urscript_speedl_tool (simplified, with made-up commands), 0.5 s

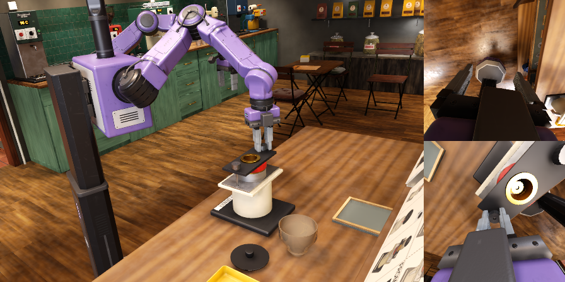R 122 432 987, 0 100 0, -97 0 -26, 24. L 43 379 1589, 0 100 0, 52 0 -85, 94. Base. Camera 633, -3 38 93, 100 8 0

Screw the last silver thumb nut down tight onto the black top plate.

right: speedl(in_tool([0.002, 0.000, 0.000, 0.00, 0.00, 1.95]), a=5)
right: rq_move(255)
left: speedl(in_tool([0.000, 0.000, 0.000, 0.00, 0.00, 0.00]), a=5)
left: rq_move(0)
set_base([0.000, 0.000, 0.000])
